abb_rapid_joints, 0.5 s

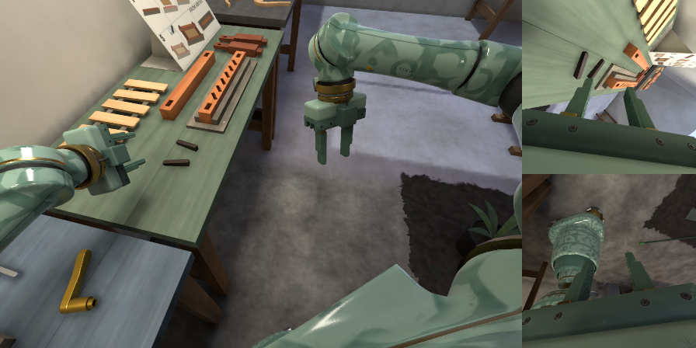R joints 85 65 -76 108 149 -133 -82, 402 -330 113, -38 4 -93, -7 -100 -1, 48. L joints 61 32 -58 110 52 -71 -19, 598 49 127, 67 -45 -59, 64 -6 77, 47. Torso joints 248. Base. Camera 171 -35 494, 53 -28 -80, -46 -89 0
T_ROB_R: MoveAbsJ [85.0,64.5,-76.4,108.1,148.6,-133.0,-82.1], vmax, fine, tool0;
T_ROB_R: g_MoveTo 47.9;
T_ROB_L: MoveAbsJ [61.5,31.7,-58.2,110.5,51.9,-71.3,-18.6], vmax, fine, tool0;
T_ROB_L: g_MoveTo 47.1;
Set_torso [248.1];
Set_base [0.0,0.0,0.0];

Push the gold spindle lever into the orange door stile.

T_ROB_R: MoveAbsJ [84.9,64.5,-76.4,108.0,148.6,-133.0,-82.1], vmax, fine, tool0;
T_ROB_L: MoveAbsJ [74.6,45.4,-60.9,98.5,103.1,-84.0,-48.0], vmax, fine, tool0;
Set_base [0.0,-0.1,0.0];
